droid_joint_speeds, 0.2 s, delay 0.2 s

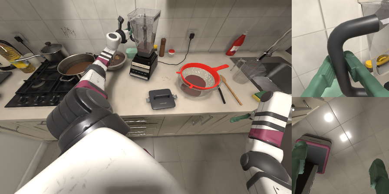R joints 53 7 63 12 -113 13, 564 -210 90, 0 0 -100, 0 -100 0, 100. L joints 27 61 43 -57 12 -63, 595 653 298, 94 35 -7, 35 -93 12, 10. Torso joints 855. Camera 106 52 582, 42 39 -82, 68 -73 0

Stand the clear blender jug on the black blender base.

[0.00, 0.00, 0.00, 0.00, 0.00, 0.00, 0.00, -0.03, -0.09, 0.00, 0.29, -0.05, -0.34, 0.99, 0.000]
